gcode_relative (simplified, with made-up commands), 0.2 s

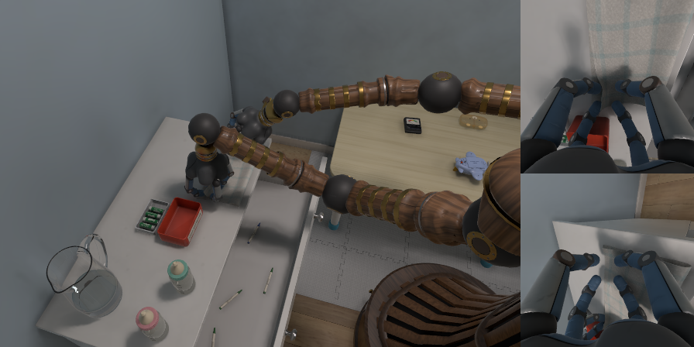R 831 439 225, 46 47 -75, -88 11 -47, 45, tips 0 -33 180, 31 0 178, 0 31 178, -31 0 179. L 684 593 220, 6 6 -100, 1 -100 -6, 41, tips 0 33 180, 28 0 178, 0 -27 177, -26 0 177. Camera -5 758 1209, 54 -27 -80, -48 -88 -2

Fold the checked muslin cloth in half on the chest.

T1 G91 G1 X5.6 Y5.8 Z10.6 A0.0 B0.0 C0.0 S61.3
T1 M100 (thumb) 0.0 -4.7 -0.6
T1 M100 (index) 2.6 0.7 -0.3
T1 M100 (middle) -0.2 2.4 0.2
T2 G91 G1 X6.3 Y6.3 Z10.6 A0.0 B0.0 C0.0 S62.5
T2 M100 (thumb) 0.0 4.1 -0.8
T2 M100 (middle) 0.3 -5.0 -0.4
T2 M100 (ring) -7.7 0.0 0.3
